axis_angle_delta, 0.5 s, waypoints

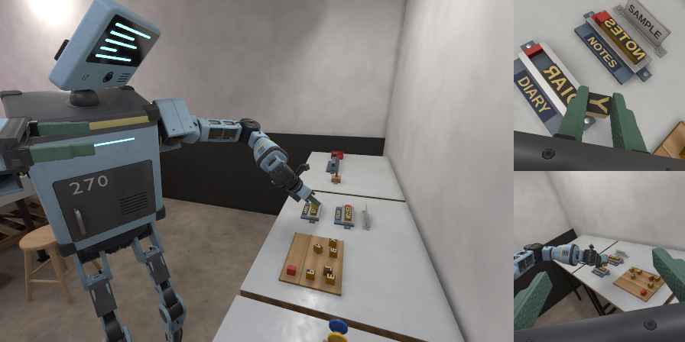R 412 -72 492, 14 99 -7, 98 -15 -13, 110. L 419 634 97, 28 66 -69, 93 -38 1, 24. Base. Camera 918 -134 578, -69 63 -36, 68 73 -3

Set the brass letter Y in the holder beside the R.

right rotation: 0.18 -0.86 0.48 0.2
left position: -4.6 7.9 -1.1; rotation: -0.01 0.01 1.00 40.6; gripper: 1.5
base: 0.0 0.0 0.0
